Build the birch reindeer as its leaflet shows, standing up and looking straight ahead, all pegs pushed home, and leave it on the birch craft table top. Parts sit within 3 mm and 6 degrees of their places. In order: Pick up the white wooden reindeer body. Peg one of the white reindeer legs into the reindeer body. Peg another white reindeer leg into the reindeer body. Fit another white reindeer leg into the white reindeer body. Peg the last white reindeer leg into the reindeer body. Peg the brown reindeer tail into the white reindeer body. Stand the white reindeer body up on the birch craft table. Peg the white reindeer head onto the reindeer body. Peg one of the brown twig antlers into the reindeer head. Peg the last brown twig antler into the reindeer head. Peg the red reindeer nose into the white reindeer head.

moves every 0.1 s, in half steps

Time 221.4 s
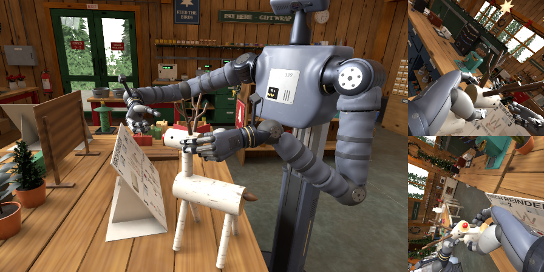C519 R459551437584500446453548426044t515517625i524576625m506576625r490541566l479539559e477544547 L494557406411521540541500591063t515492624i524414626m506414625r490459565l478460558e612594408

hold
Ll500501501
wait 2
R501496521 L519496493e517498485
R500494544 L539492484e535494477
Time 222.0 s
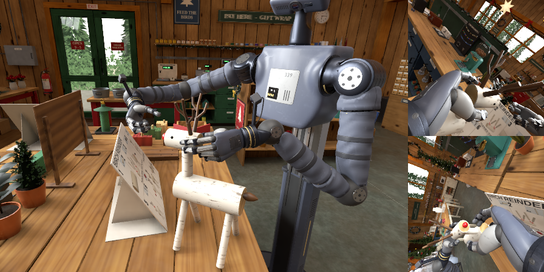C519 R459551439584500446453548426044t515517625i524576625m506576625r490541566l479539559e478543548 L495556405411521540541500591068t515495624i524412626m506412625r490459566l479461560e614594406

R501494553 L546490480e543492475
R503496552 L545488478e544488472
R500496551 L542490468500504500500
R497496550 L538492462500508500500
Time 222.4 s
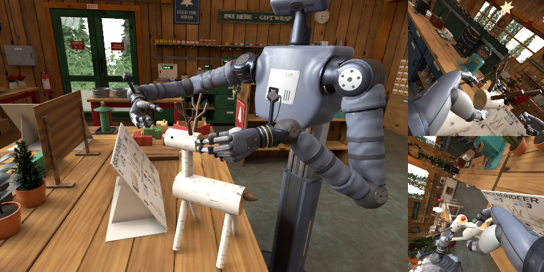C519 R459550451584500446452548427044t515517625i524576625m506576625r490541566l479539559e481540557 L505554400411521541542500591068t515495624i524412626m506412625r490459566l479461560e624591399

R499496549 L534492452500512500500
R499494549 L535492445500516500500
R499496549 L534490440500518500500
R500496547 L532490444500518500500
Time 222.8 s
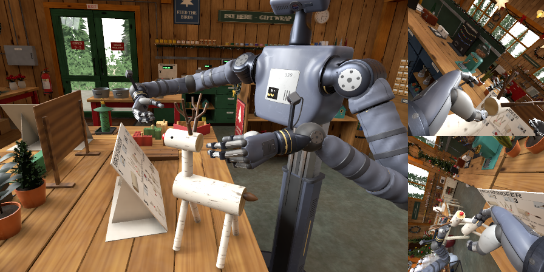C519 R458549460584500446452548427044t515517625i524576625m506576625r490541566l479539559e485537565 L512553390415521549550500587068t515495624i524412626m506412625r490459566l479461560e638578381

R500498528 L519494466
R501500509 L505498488
L497500499500500500500
R498500501 L498500501
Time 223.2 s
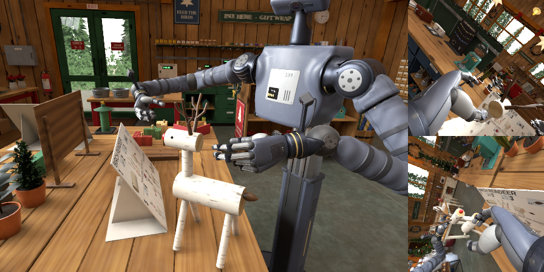C519 R458549465584500446453548427044t515517625i524576625m506576625r490541566l479539559e486535567 L516551384419521554555500583068t515495624i524412626m506412625r490459566l479461560e643571374

hold
hold
hold
hold
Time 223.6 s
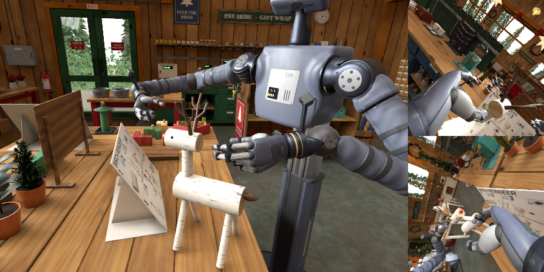C519 R458548465584500446453548426044t515517625i524576625m506576625r490541566l479539559e486535567 L516551384418521554555500583068t515495624i524412626m506412625r490459566l479461560e643571374

hold
hold
hold
hold
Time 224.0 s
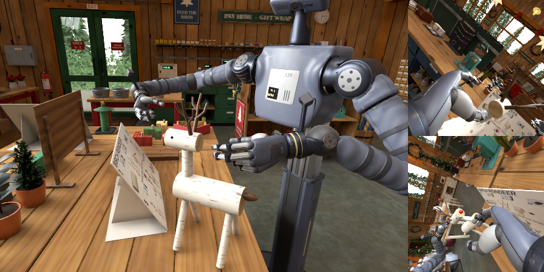C519 R458549465584500446453548426044t515517625i524576625m506576625r490541566l479539559e486535567 L516551384419521554555500583068t515495624i524412626m506412625r490459566l479461560e643571374

hold
hold
hold
hold
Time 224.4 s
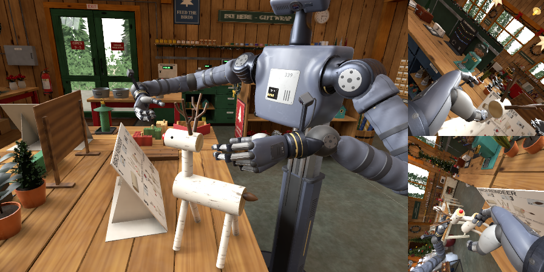C519 R458548465584500446453548426044t515517625i524576625m506576625r490541566l479539559e486535567 L516551384419521554555500583068t515495624i524412626m506412625r490459566l479461560e643571374

done
